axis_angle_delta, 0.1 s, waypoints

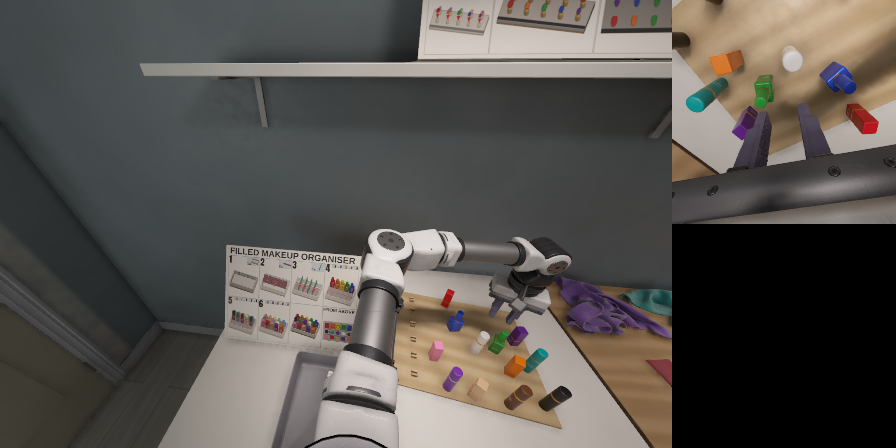R 666 -408 151, 0 1 -100, 41 91 1, 30. Base. Camera 258 9 713, 82 8 -57, 10 -99 0

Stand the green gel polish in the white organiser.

position: -1.9 -2.6 -1.6; rotation: -0.31 -0.03 -0.95 1.6
base: 0.0 0.1 0.0
